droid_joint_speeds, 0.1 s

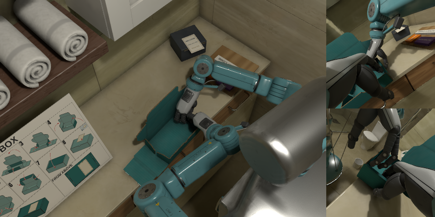R joints 43 25 -36 79 76 -83 -67, 474 -136 885, 0 3 -100, -7 100 3, 14, tips 15 31 124, 21 60 125, 4 60 125. L joints 55 -2 -90 102 2 -94 97, 386 -129 927, 18 -19 -96, -98 2 -19, 67, tips 15 -1 124, 19 -75 125, 5 -92 125. Torso joints 362. Base. Camera 30 366 2010, 40 -35 -84, -71 -71 -4

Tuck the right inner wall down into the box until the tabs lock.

[-0.01, 0.01, 0.00, 0.05, -0.01, 0.00, 0.03, 0.94, 0.001, 0.022, 0.000, 0.000, -0.014, 0.001, 0.000, -0.013, 0.000, -0.01, 0.01, -0.01, 0.06, -0.01, -0.04, 0.01, 0.35, 0.000, 0.000, 0.000, 0.005, -0.026, 0.005, 0.000, 0.000, 0.000, 0.001, 0.000, 0.000, 0.00]
